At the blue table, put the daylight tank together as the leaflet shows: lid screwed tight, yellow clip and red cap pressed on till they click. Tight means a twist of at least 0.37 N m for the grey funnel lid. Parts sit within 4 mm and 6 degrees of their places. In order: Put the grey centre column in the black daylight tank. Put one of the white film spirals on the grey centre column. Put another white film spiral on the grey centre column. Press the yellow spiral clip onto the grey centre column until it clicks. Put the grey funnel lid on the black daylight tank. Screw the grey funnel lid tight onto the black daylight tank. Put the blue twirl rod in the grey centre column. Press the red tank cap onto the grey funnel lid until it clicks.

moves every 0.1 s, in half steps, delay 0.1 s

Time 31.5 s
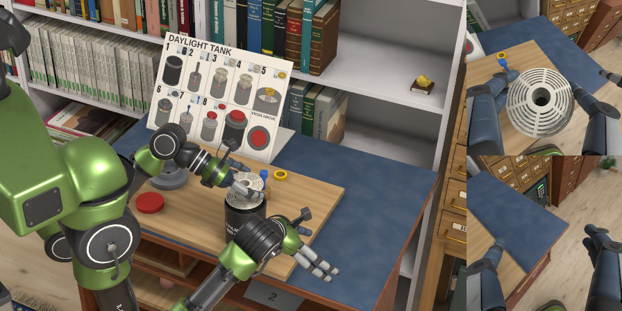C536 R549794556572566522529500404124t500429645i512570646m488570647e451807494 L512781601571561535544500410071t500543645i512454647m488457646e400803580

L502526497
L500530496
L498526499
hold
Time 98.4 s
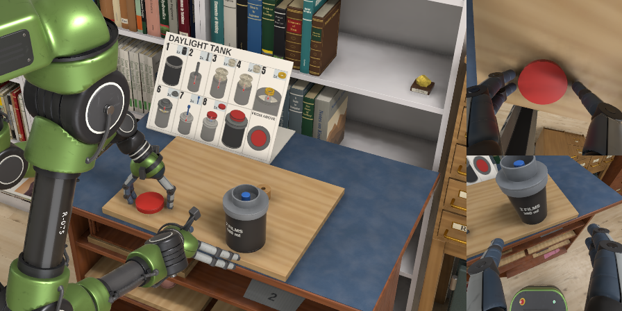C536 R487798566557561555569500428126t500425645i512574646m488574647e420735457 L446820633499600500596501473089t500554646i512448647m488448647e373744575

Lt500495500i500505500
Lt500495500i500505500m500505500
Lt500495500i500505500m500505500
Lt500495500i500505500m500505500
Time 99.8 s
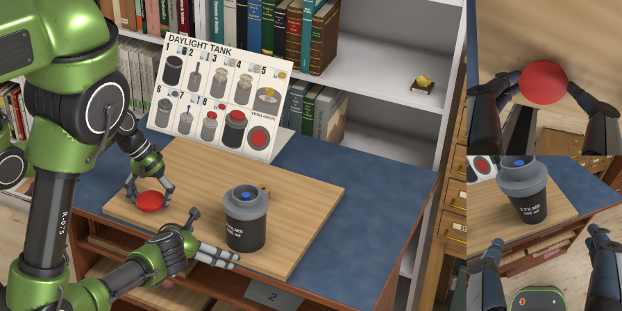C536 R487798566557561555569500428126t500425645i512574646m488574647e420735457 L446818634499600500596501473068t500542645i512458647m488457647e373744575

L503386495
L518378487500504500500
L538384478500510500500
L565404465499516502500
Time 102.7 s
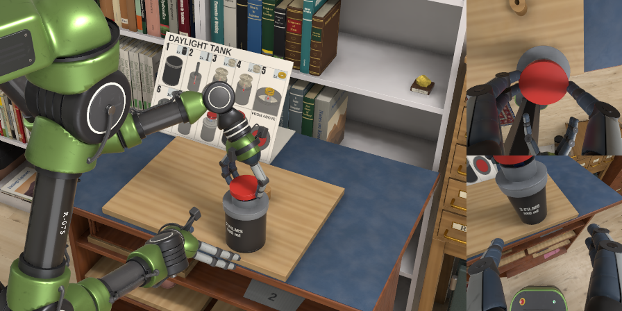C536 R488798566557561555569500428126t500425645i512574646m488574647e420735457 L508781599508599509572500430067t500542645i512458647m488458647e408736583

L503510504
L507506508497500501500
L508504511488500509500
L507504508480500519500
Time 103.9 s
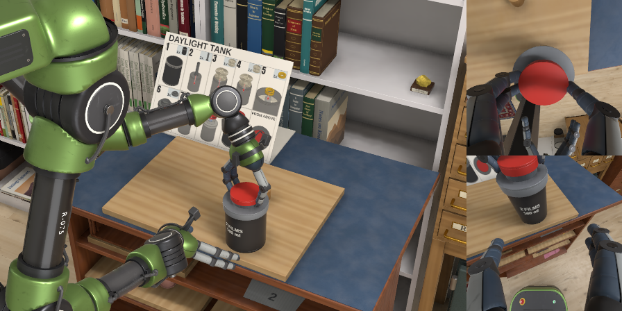C536 R487798566557561555569500428126t500425645i512574646m488574647e420735457 L509786600500600501572501430067t500541645i512458646m488458646e414732586

L498520499
L498518499
L498510499
L498502499
L498496499
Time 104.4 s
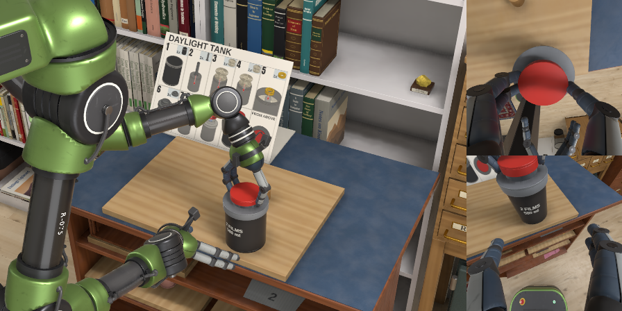C536 R487798566557561555569500428126t500425645i512574646m488574647e420735457 L509786600500600501572501430067t500541645i512458646m488457646e414732586

L498492499
L498492499
hold
hold
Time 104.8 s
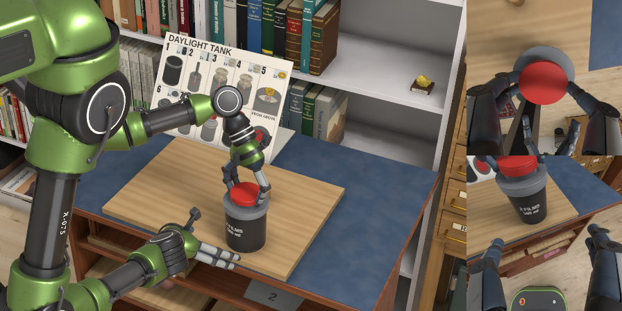C536 R488798566557562555569500428126t500425645i512574646m488574647e420735457 L509785600499600501572501430067t500541645i512458646m488458646e414733586

hold
hold
hold
hold
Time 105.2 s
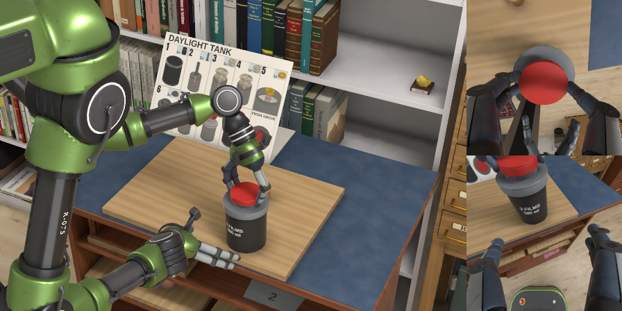C536 R488798566557561555569500428126t500425645i512574646m488574647e420735457 L509785599500600501572501430067t500541645i512458646m488458646e414733586

L498498499t500484498i500513499m500513499
L498500499t500501500i500500501m500500501
Lt500501500i500499500m500499500
Lt500502500i500498500m500498500
Lt500503500i500497500m500497500
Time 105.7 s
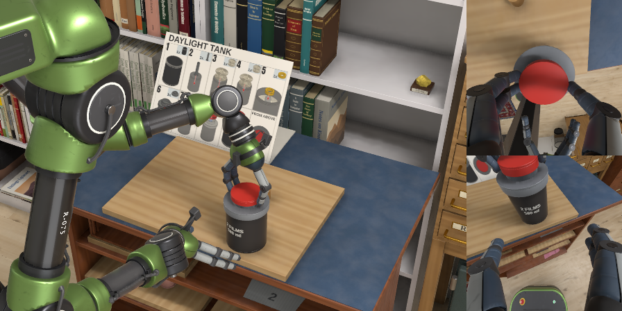C536 R488798566557561555569500428126t500425645i512574646m488574647e420735457 L509785599500600501572501430071t500544645i512456647m488456647e414732586

Lt500508500i500492500m500492500
Lt500509500i500493500m500494500
Lt500506501i500496500
hold
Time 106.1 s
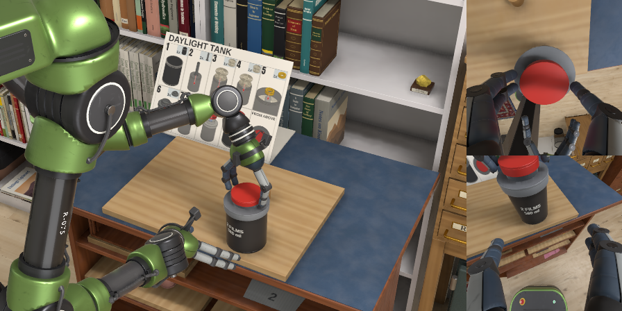C536 R488798566557561555569500428126t500425645i512574646m488574647e420735457 L509785599500600501572501430087t500553646i512449647m488449647e414732586

Lt500499500
hold
hold
L496500500
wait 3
L497466501t500504500i500496500m500496500
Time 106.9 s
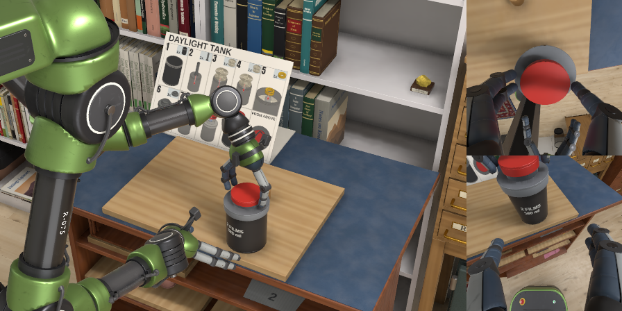C536 R488798566557561555569500428126t500425645i512574646m488574647e420735457 L509786599500600501572501430086t500552645i512449647m488449647e414733586

L494432499t500513500i500487500m500487500
L481398501506502494500t500520500i500482500m500483500
L462394499512504486500t500517501i500482500m500482500
L436418499520504477500t500512500i500488499m500487499
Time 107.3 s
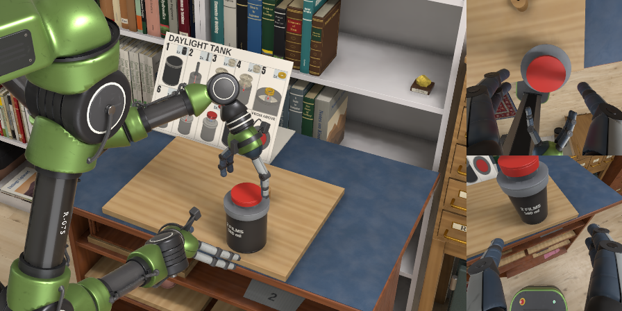C536 R488798566557561555569500428126t500425645i512574646m488574647e420735457 L507774600502600502571500430115t500567646i512435647m488436647e413733586

L418452500526506471500
L403482501530506466500m500498500
L401498502533508466500i500499500
L398506502533508466500
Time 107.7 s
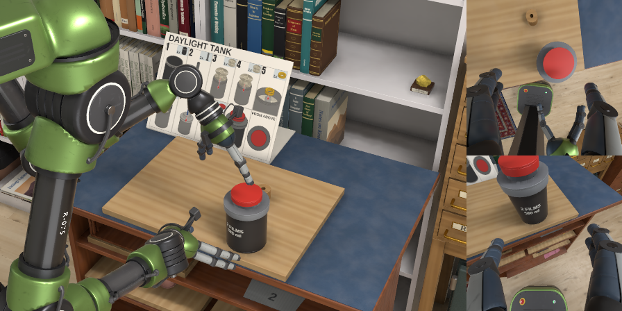C536 R487798566557561555570500428126t500425645i512574646m488574647e420735457 L493766600522596519569499427126t500575646i512426646m488426646e391742579

L401508502533508466500
L402508503532508463500
L402508503532506463500
L402510503532506463500
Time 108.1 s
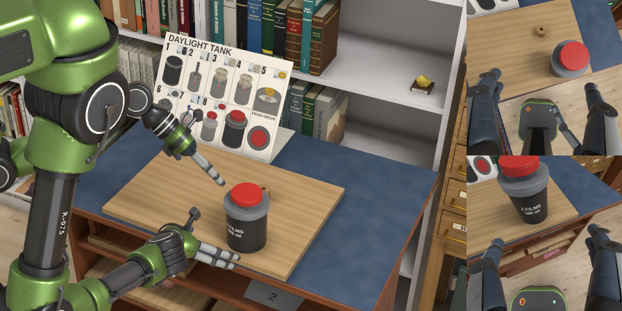C536 R488798566557561555570500428126t500425645i512574646m488574647e420735457 L477767601542584534565498424126t500575646i512426647m488426647e363744570

L405514502531506465500
L421530502527506472500
L442546502521504479500
L469540501
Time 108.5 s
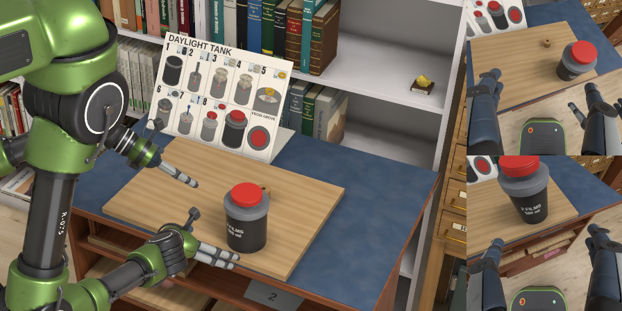C536 R487798566557561555569500428126t500425645i512574646m488574647e420735457 L464771602557569544562500421126t500575646i512426647m488426647e341739561

L486526501
hold
hold
L500500500
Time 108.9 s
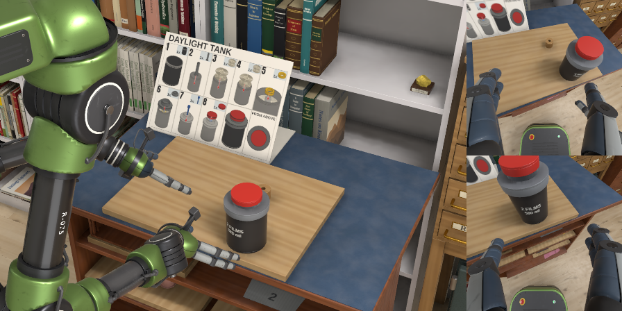C536 R487798566557561555569500428126t500425645i512574646m488574647e420735457 L462774602558567546562500421126t500575646i512426647m488426647e338737560

hold
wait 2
L503500499
hold
L503500499
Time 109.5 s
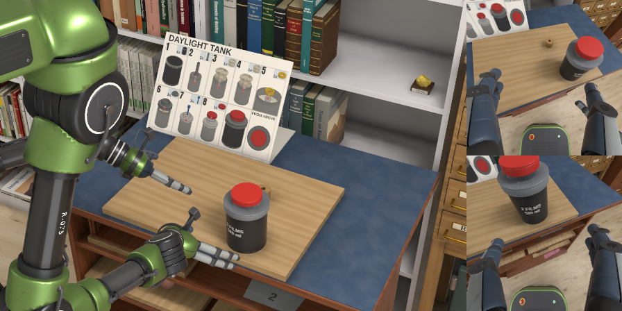C536 R487798566557561555569500428126t500425645i512574646m488574647e420735457 L462774602558567546562500421126t500575646i512426647m488426647e338738560

hold
hold
hold
hold
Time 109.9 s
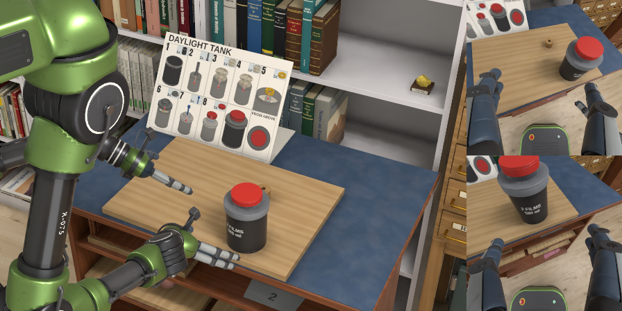C536 R487798566557561555569500428126t500425645i512574646m488574647e420735457 L462774602558567546562500421126t500575646i512426647m488426647e338738560

hold
hold
hold
hold
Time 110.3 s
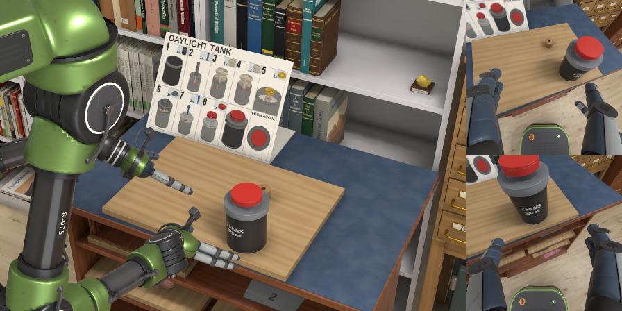C536 R487798566557561555569500428126t500425645i512574646m488574647e420735457 L462774602558567546562500421126t500575646i512426647m488426647e338738560

done
